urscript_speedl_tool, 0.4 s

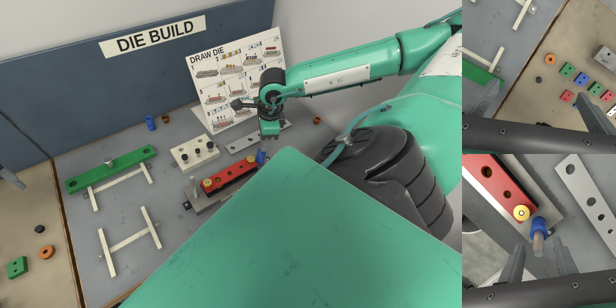R 106 552 464, 1 100 0, -4 1 100, 39. L -494 433 196, 0 100 0, -57 0 -82, 110. Base. Head -47 53. Camera 686, 0 80 60, 100 0 0

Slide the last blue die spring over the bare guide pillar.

speedl(in_tool([0.030, 0.013, -0.090, 0.00, -0.02, -0.10]), a=5) # right
rq_move(144) # right
speedl(in_tool([0.000, 0.000, 0.000, 0.00, 0.00, 0.00]), a=5) # left
rq_move(0) # left
set_base([0.000, 0.000, 0.000])
set_head([0.00, 0.00])
